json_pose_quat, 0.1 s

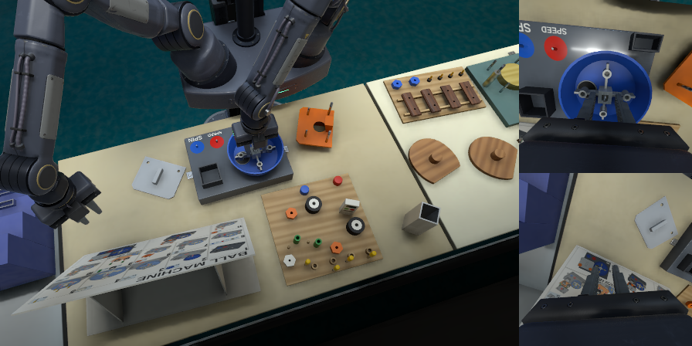R 457 -499 191, 1 0 -100, -49 87 0, 24. L 344 -76 90, 0 0 -100, -1 100 0, 35. Base. Camera 781 -185 913, -40 11 -91, 27 96 0
{"right": {"position": [0.457, -0.499, 0.191], "rotation": [0.003, -0.255, 0.967, 0.000], "gripper": 0.024}, "left": {"position": [0.344, -0.076, 0.090], "rotation": [0.000, 0.007, -1.000, 0.000], "gripper": 0.035}, "base": [0.000, 0.000, 0.000]}

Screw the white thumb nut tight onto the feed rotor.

{"right": {"position": [0.468, -0.474, 0.223], "rotation": [0.003, -0.251, 0.968, 0.000], "gripper": 0.043}, "left": {"position": [0.349, -0.059, 0.124]}}
